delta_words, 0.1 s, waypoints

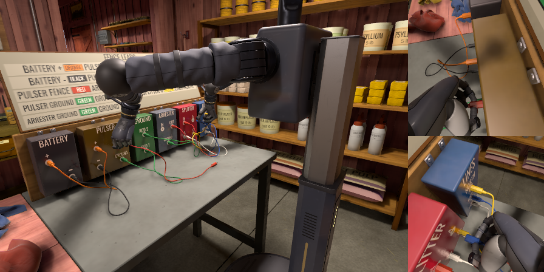R -31 329 1226, -61 79 -8, 56 50 67, 2, tips 18 34 106, 18 57 108, 7 45 62, -10 43 56, -22 42 51. L -347 332 912, -11 83 55, 35 -48 80, 0, tips 12 -36 105, 18 -58 107, 6 -46 63, -10 -43 56, -22 -41 51. Base. Camera 471, -1 31 95, 100 2 0

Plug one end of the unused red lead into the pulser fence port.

R left 10 down 2 away 12 ccw 1 close 2t502520488i505480486m500499501r500500500l501500500 L left 5 up 2 away 7 tipaway 0 close 1t507482489i504519488m500500500r500500500l500500499 B500500500
